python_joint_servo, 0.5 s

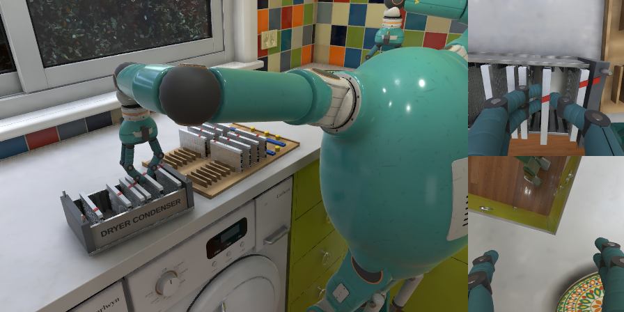R joints 72 104 -36 125 -63 99 -166, 311 -348 201, 1 1 -100, 84 54 1, 126, tips 0 -75 146, 12 74 147, -12 74 147. L joints 107 125 -105 111 -79 83 -78, 275 553 93, -1 2 -100, 12 -99 -2, 6, tips 0 11 145, 12 -12 146, -12 -11 146. Torso joints 477. Base. Camera -514 767 525, 77 -46 -45, -52 -85 -3
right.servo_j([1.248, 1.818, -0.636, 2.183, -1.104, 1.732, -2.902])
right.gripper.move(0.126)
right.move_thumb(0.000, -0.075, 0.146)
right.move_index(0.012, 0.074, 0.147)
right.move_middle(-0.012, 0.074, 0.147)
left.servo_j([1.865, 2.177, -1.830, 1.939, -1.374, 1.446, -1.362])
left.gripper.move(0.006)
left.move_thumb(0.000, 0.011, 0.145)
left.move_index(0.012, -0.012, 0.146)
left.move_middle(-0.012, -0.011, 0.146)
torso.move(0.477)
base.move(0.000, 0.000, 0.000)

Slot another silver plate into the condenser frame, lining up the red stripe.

right.servo_j([1.249, 1.818, -0.635, 2.183, -1.104, 1.732, -2.901])
left.servo_j([1.857, 2.177, -1.836, 1.941, -1.377, 1.431, -1.363])
left.gripper.move(0.013)
left.move_thumb(0.000, 0.015, 0.145)
left.move_index(0.012, -0.015, 0.146)
left.move_middle(-0.012, -0.015, 0.147)
